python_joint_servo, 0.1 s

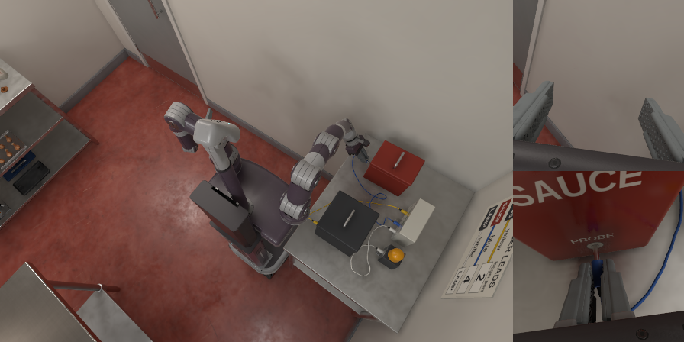R joints -5 28 61 47 131 -59 124, 511 -297 52, 1 -65 -76, -100 -3 2, 12. L joints 102 0 54 124 -71 -75 -161, 204 490 178, 83 50 -26, 56 -78 28, 94. Torso joints 697. Base. Camera -250 -379 1451, 26 31 -91, 60 -79 -10
right.servo_j([-0.080, 0.487, 1.058, 0.813, 2.287, -1.037, 2.161])
right.gripper.move(0.012)
left.servo_j([1.783, -0.008, 0.944, 2.169, -1.244, -1.302, -2.812])
left.gripper.move(0.094)
torso.move(0.697)
base.move(0.000, 0.000, 0.000)

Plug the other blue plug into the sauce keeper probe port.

right.servo_j([-0.067, 0.487, 1.058, 0.813, 2.278, -1.031, 2.155])
right.gripper.move(0.000)
left.servo_j([1.783, -0.010, 0.944, 2.172, -1.244, -1.302, -2.813])
